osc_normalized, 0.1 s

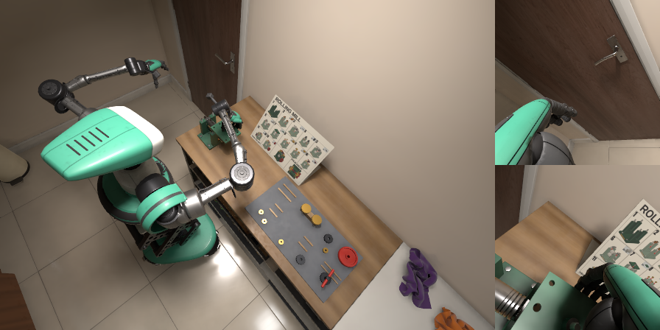R 504 47 191, -20 3 -98, 98 1 -20, 58, tips 14 12 124, 21 84 126, 4 85 125, -13 85 121, -27 89 109. L 385 485 257, 18 11 -98, -85 -48 -21, 96, tips 15 12 123, 21 -106 124, 4 -106 125, -13 -107 122, -28 -104 102. Base. Camera 48 -539 1187, 35 31 -88, 77 -64 7

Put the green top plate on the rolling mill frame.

[-0.013, 0.100, -0.001, 0.000, 0.000, 0.000, 0.11, 0.000, 0.000, 0.000, 0.000, 0.000, 0.000, 0.000, 0.000, 0.000, 0.000, 0.000, 0.000, 0.000, 0.000, 0.000, 0.000, 0.000, 0.000, 0.000, 0.000, 0.000, -1.00, 0.000, 0.000, 0.000, 0.000, 0.000, 0.000, 0.000, 0.000, 0.000, 0.000, 0.000, 0.000, 0.000, 0.000, 0.000, 0.000, 0.000, 0.000]
